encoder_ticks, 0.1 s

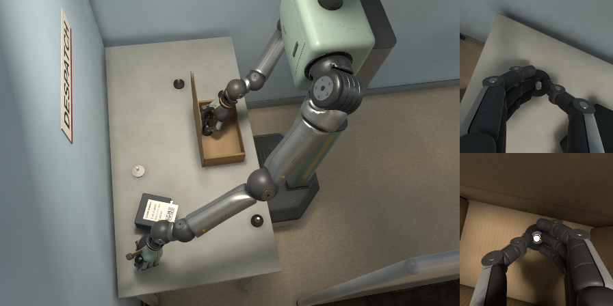R joints -14 14 -49 106 32 -57 91, 371 -23 828, 47 15 -87, 29 -96 0, 11, tips 0 -14 145, 23 9 146, 0 14 148, -23 9 146. L joints 32 25 -8 41 -25 -43 131, 683 479 822, 41 14 -90, 33 -94 0, 10, tips 0 18 145, 23 -10 147, 0 -10 147, -23 -14 146. Torso joints 906. Base. Camera 511 764 2304, -13 -40 -91, -98 16 7
1888,2207,1496,3258,2409,1403,3088,11,0,-14,145,23,9,146,0,14,148,-23,9,146,2412,2336,1952,2514,1767,1560,3533,10,0,18,145,23,-10,147,0,-10,147,-23,-14,146,906,0,0,2048

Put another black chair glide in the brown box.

1894,2216,1478,3296,2453,1372,3058,23,0,-21,144,23,19,146,0,20,147,-23,19,146,2405,2339,1958,2533,1759,1548,3539,6,0,15,145,23,-10,146,0,-10,146,-23,-11,146,906,0,0,2048
